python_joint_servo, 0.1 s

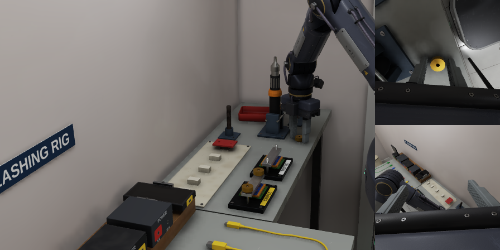R joints 40 -28 33 77 49 83 130, 326 -116 583, 59 70 -41, 77 -64 1, 110. L joints -36 50 6 99 -27 47 121, 380 -71 10, 0 0 -100, -86 50 0, 37. Torso joints 424. Camera 69 1428 619, 38 -86 -35, -92 -39 -5
right.servo_j([0.705, -0.491, 0.568, 1.352, 0.863, 1.452, 2.268])
right.gripper.move(0.110)
left.servo_j([-0.632, 0.881, 0.098, 1.730, -0.471, 0.828, 2.119])
left.gripper.move(0.037)
torso.move(0.424)

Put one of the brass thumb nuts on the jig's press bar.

left.gripper.move(0.017)
